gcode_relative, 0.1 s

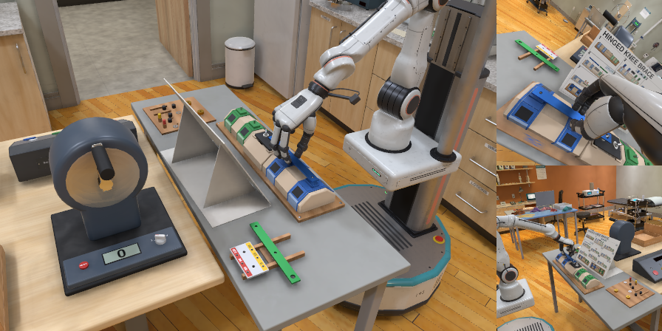R 546 111 105, 3 0 -100, 100 6 3, 19, tips 22 46 176, 34 87 178, 9 86 178, -14 61 79, -31 60 72. Base. Camera 1107 1013 825, -34 -73 -59, -91 41 2

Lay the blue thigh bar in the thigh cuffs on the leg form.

G91 G1 X-0.2 Y-0.4 Z-2.2 A0.0 B0.0 C0.0 S3.9
